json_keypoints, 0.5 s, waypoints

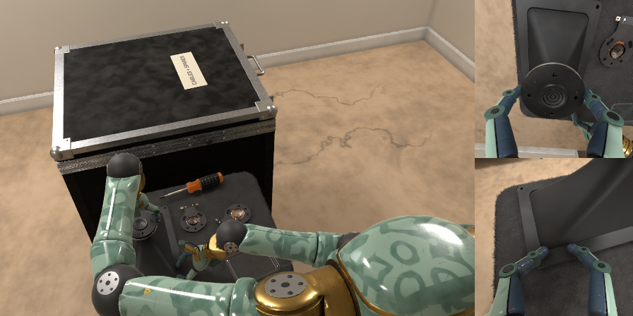R 351 305 753, 15 70 -70, 98 -20 1, 20, tips 0 -11 94, 0 20 97. L 441 364 838, 1 0 -100, 5 -100 0, 63, tips 0 37 97, 0 -38 97. Camera -203 299 1617, 70 -17 -70, -27 -96 -3
{"right": {"points": [333.0, 221.1, 837.1, 331.5, 308.8, 752.7, 370.9, 300.6, 753.2], "thumb": [0.0, -11.2, 93.8], "index": [0.0, 20.0, 96.9]}, "left": {"points": [440.1, 364.0, 957.6, 443.0, 322.7, 837.5, 438.5, 405.9, 837.7], "thumb": [0.0, 36.6, 96.6], "index": [0.0, -37.6, 96.7]}}

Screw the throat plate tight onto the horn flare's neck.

{"right": {"points": [333.4, 221.4, 831.8, 326.8, 309.2, 746.8, 373.9, 299.5, 746.8], "thumb": [0.0, -21.6, 96.4], "index": [0.0, 17.3, 97.6]}, "left": {"points": [439.2, 363.7, 957.6, 410.2, 345.1, 837.6, 467.6, 382.9, 837.5], "thumb": [0.0, 15.9, 95.6], "index": [0.0, -8.5, 93.7]}}
